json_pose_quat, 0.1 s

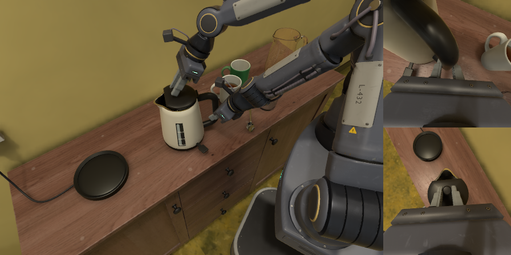R 555 51 1041, 38 36 -85, 68 -73 0, 22. L 460 -39 887, 60 -7 -80, -9 -100 2, 24. Camera 211 463 1498, 37 -52 -77, -85 -53 -5
{"right": {"position": [0.555, 0.051, 1.041], "rotation": [0.101, -0.897, -0.350, -0.252], "gripper": 0.022}, "left": {"position": [0.460, -0.039, 0.887], "rotation": [0.023, 0.947, -0.040, 0.317], "gripper": 0.024}}

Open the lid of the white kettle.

{"right": {"position": [0.557, 0.052, 1.043], "rotation": [0.099, -0.896, -0.350, -0.255], "gripper": 0.000}, "left": {"position": [0.457, -0.043, 0.883], "rotation": [0.040, 0.951, -0.036, 0.306], "gripper": 0.000}}
